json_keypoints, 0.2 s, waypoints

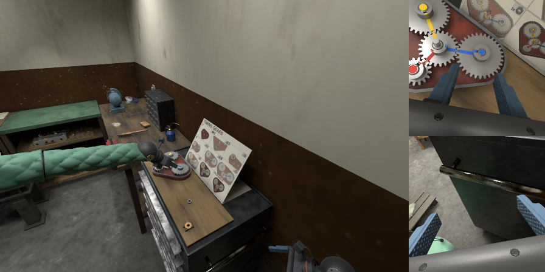R 514 -202 9, 35 74 -57, 92 -40 5, 110. L 922 231 120, 56 -32 -76, -48 -87 1, 50. Base. Camera 152 7 730, 87 5 -49, 6 -100 0
{"right": {"points": [472.1, -291.5, 77.6, 454.7, -176.4, 6.3, 573.8, -228.1, 12.2]}, "left": {"points": [854.1, 269.2, 211.7, 904.6, 200.5, 120.3, 938.7, 262.1, 119.9]}, "base": [0.0, 0.0, 0.000]}

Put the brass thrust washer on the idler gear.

{"right": {"points": [472.5, -291.5, 77.9, 455.1, -176.5, 6.6, 574.2, -228.2, 12.4]}, "left": {"points": [805.1, 249.5, 216.5, 851.9, 178.2, 125.0, 889.1, 237.9, 124.6]}}
